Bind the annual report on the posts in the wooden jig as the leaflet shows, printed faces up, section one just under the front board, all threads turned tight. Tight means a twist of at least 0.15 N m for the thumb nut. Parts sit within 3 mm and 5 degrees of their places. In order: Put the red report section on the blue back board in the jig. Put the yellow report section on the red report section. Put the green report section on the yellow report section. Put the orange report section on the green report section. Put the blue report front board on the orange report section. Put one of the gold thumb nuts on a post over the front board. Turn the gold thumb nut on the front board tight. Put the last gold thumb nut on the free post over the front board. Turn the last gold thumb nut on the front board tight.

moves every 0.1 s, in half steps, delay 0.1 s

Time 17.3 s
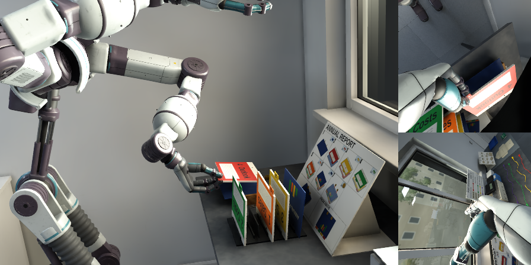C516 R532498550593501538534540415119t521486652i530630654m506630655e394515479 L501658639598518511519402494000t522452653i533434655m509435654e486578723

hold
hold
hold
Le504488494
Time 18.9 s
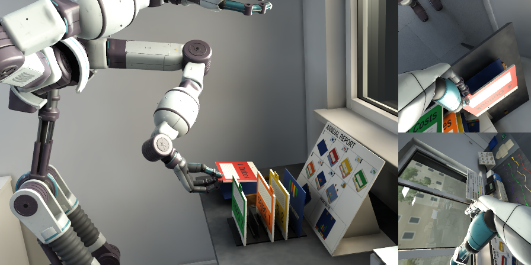C516 R532498551593501538534540415119t521486652i530630654m506630655e394515479 L501658639598518510519402494000t522452653i533435655m509435654e491560710

L498506500504498500500e496522508
L498510502e493530510
L498512500502500500500e493530512
L500512500e493530514
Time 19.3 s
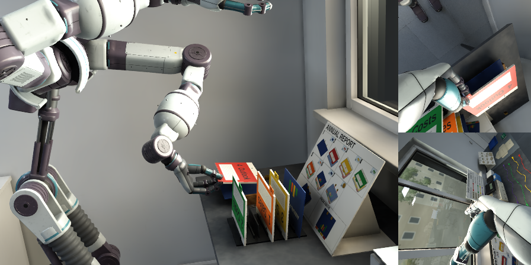C516 R532498550593501538534540415119t521486652i530630654m506630655e394515479 L501660639598518511519402493000t522452653i533435655m509435654e490564712

L498514500e493532512
L500514500e491532515
L500520500500500502500e489534515
L500520500e489532515
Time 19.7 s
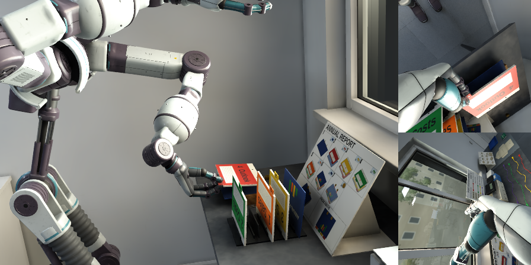C516 R532498550593501538534540415119t521486652i530630654m506630655e394515479 L500663639598519511520402493000t522452653i533434655m509435654e489571715

L500520500500500502500e489532515
L500514500t500476490m500506497e491528515
Le491524515
hold
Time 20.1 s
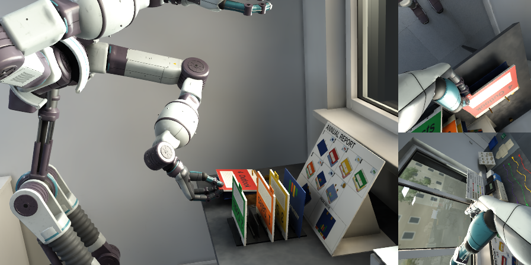C516 R532498550593501538534540415119t521486652i530630654m506630655e394515479 L500667639597521511522403493000t522452653i533434655m509435654e486578719

L500500500
hold
hold
hold
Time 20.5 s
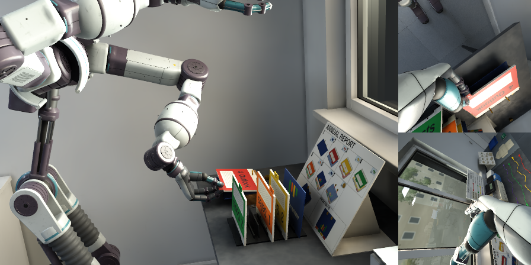C516 R532498550593501538534540415119t521486652i530630654m506630655e394515479 L501667639597521511522403493000t521452653i533435655m509435654e485579720

L500500500500500500500t500482493i498511495m499505498
Lt500494498i499504498m500502499
Lt500501500i500499500m500499500
hold
Li500499500m500499500
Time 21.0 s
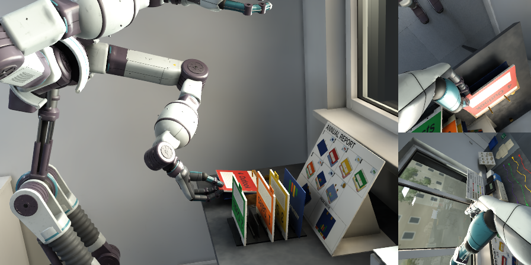C516 R532498550593501538534540415119t521486652i530630654m506630655e394515479 L501667639597521511522403493000t522454653i533433655m509434654e485579720

Lt500501500m500499500
Lt500503500i499498500m500497500
Lt500507500i500490500m500492500
Lt500510500i500490498m500489500
Li500487498m500490500
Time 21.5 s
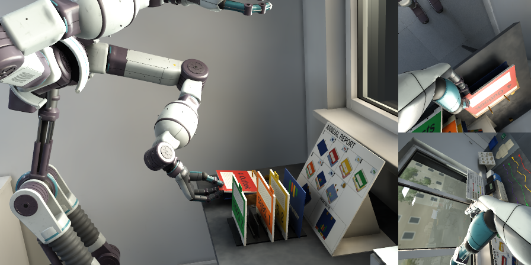C516 R532498550593501538534540415119t521486652i530630654m506630655e394515479 L501667639597521511522403493007t521457653i533429655m509430654e485579720

Lt500504500i500490498
hold
Lt500499500i501501501
Li501505501e496510506
